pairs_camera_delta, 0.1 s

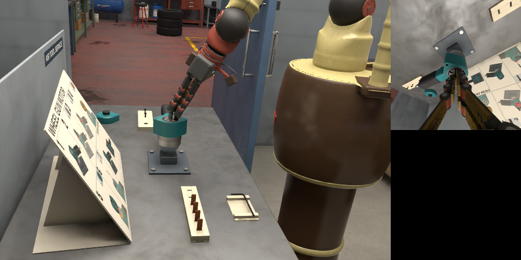R -52 -62 1037, -52 71 48, -36 32 -87, 2. Base. Camera 527, 8 -92 -39

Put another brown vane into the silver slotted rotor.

position x=+0 y=+0 z=+0 grip=+15 | base forward=+0 left=+0 turn_left=+0.0
